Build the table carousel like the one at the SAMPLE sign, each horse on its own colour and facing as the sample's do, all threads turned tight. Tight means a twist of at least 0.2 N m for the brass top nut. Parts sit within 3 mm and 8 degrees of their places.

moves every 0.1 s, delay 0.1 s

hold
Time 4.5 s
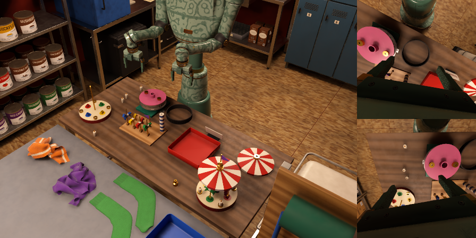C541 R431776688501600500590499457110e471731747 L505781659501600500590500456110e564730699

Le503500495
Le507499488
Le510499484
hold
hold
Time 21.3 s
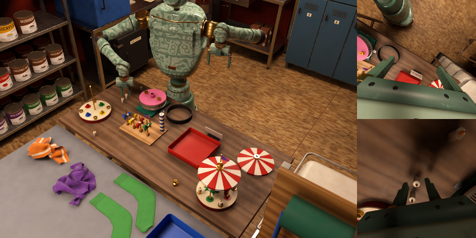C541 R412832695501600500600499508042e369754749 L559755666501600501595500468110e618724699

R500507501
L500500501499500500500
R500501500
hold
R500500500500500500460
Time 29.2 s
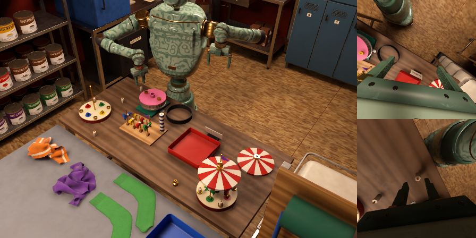C541 R435824717501600501583499556041e370757749 L559755666501600500595500468110e618724699

hold
hold
R500504501500499499500
R500508501
R500514501
R500519501
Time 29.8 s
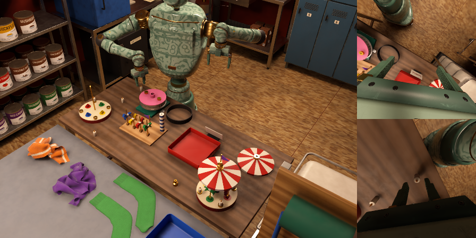C541 R435827717502600501583498556041e371759750 L559755666501600500595500468110e618724699

R500519500
R500516500
R500511500
R500507501
hold
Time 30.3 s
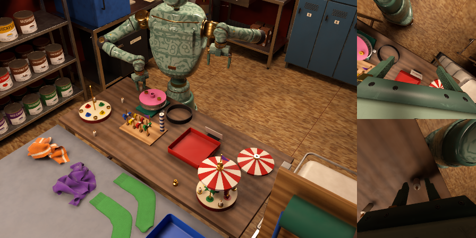C541 R435834717502600501583498556041e372763751 L559755666501600500595500468110e618724699

hold
R501500500499501500460
R500500500500501500460
R500499500500500500460
R500499500
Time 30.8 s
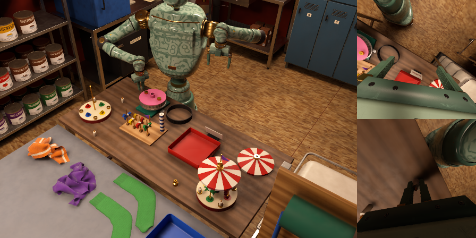C541 R435835717502600501583498556017e372763751 L559755666501600500595500468110e618724699

hold
hold
R500492500
R498484498
R491476490500499500500
R483472480500497500500
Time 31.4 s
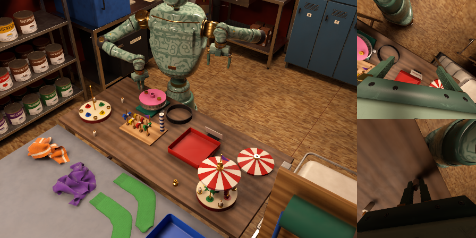C541 R435832717502600501583498556016e371761751 L559755666501600500595500468110e618724699

R474474469500495500500
R468479462500493500500
R465484458500492500500
R464488457500492501500
R464490457500492501500
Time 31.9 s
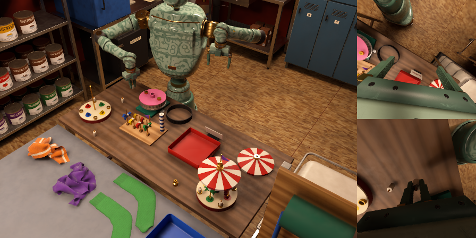C541 R420820698502600501576498565016e369751748 L559755666501600500595500468110e618724699

R464492457499492501500
R464494456499492500500
R464496457499492500500
R464498456499492501500
R465502457499493501500
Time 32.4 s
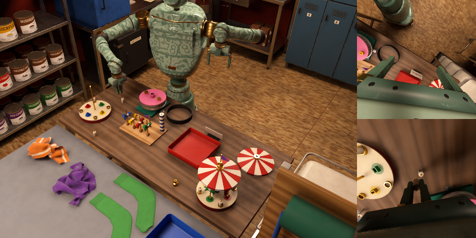C541 R403817677502600501567498574016e372751742 L559755666501600500595500468110e618724699

R469508463499494501500
R475514470499496501500
R484515482
R493514492
R498509498
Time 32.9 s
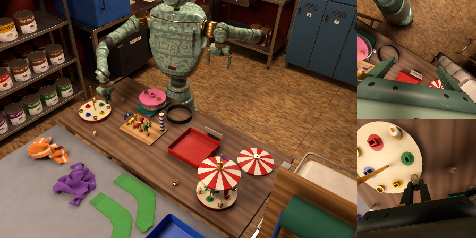C541 R388822659501600501560498580016e381754730 L559755666501600500595500468110e618724699

hold
hold
hold
hold
R501502500
R501504499
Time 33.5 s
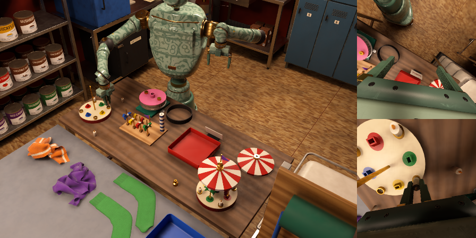C541 R388824659501600500560499580016e382755730 L559755666501600500595500468110e618724699

R501505499
R500506500
R500506501
R500505501
R500505500
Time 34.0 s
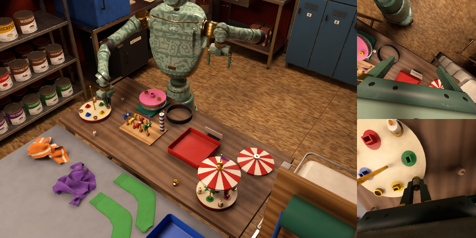C541 R388827658501600500560499580016e383756729 L559755666501600500595500468110e618724699

R500506500
R500505500
R500503500
hold
hold
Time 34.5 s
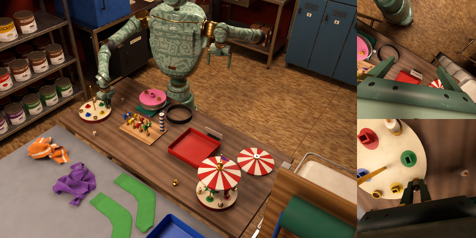C541 R388829658501600500560499580016e384757729 L559755666500600500595500468110e618724699

hold
R500500500
hold
hold
hold
R500500500500500500516
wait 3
R500498501
R500493501
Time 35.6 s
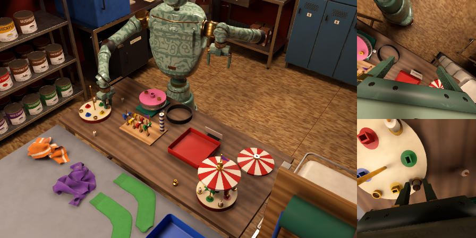C541 R388829658501600501560499580032e384757729 L559755666501600500595500468110e618724699

R500485501
R500472500
R500461501
R501454501500499500500
R500454501
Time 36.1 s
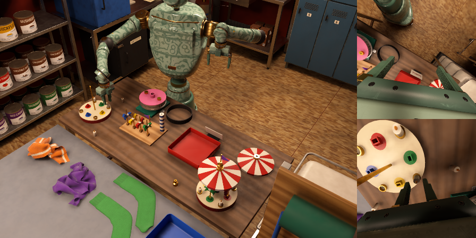C541 R388816658501600500560499580032e380750730 L559755666501600500595500468110e618724699

R500459500
R500467500
R500477500
R500487500
R500494500
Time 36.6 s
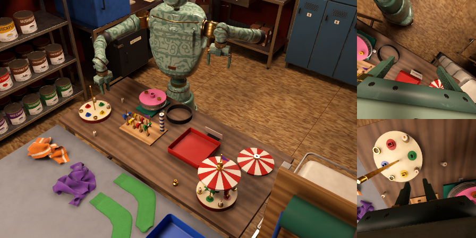C541 R388799658500600500559499581032e378744730 L559755666501600500595500468110e618724699

hold
hold
B500500502
B503501509
B507503521
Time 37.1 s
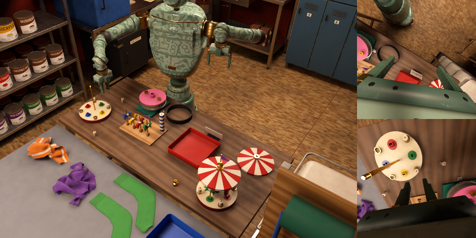C541 R389798657501600500558499581032e379743728 L560755666501600500595500469110e619724700

B511505535
B515506548
B519508559
B521510568
B523511573
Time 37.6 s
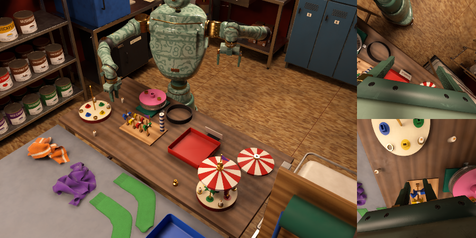C541 R409798633501600501545499589032e386743707 L576755669501600500599500484110e628724709

B524511577
B524510577
B523510576
B522510569
B520509562
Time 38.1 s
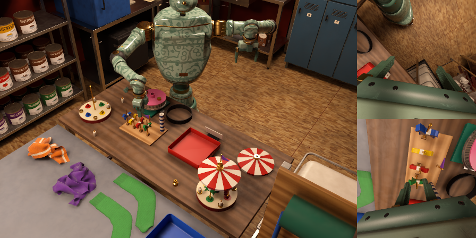C541 R453798600500600501519499598032e410743665 L604755680500600501599500512110e642724733

B517508553
B512506541
B508504528
B504501514
hold
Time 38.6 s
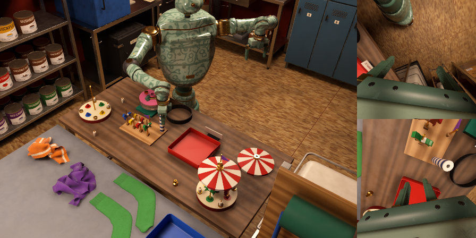C541 R482798588500600501503499600032e433743642 L618756691500600501596500527110e648724751

hold
hold
hold
R493501500
R482503498
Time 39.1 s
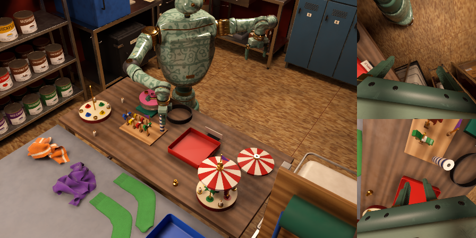C541 R481798588500600501503499600032e432743642 L618755690500600501596500527110e648724751

R467506497
R455508496500501500503
R448509495
R445510495500502500500
R443510496
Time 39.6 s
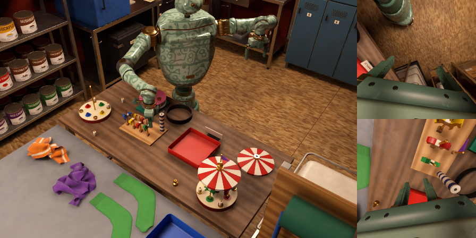C541 R460802585500600501504499600035e423745646 L618755690500600501596500527110e648724751

R443511497500502500500
R443511500500502500500
R444511502500502501503
R444510505500502501500
R444510508
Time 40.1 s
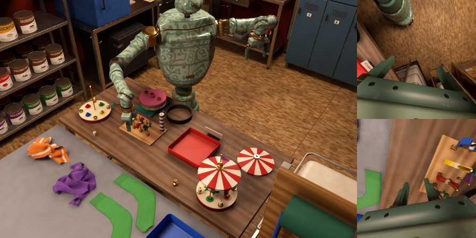C541 R431808584500600501508499600038e411747652 L618755690500600501596500527110e648724751

R445511512499502500500
R446510514
R446510517500502501500
R447511519500502501503
R448512519500502500500
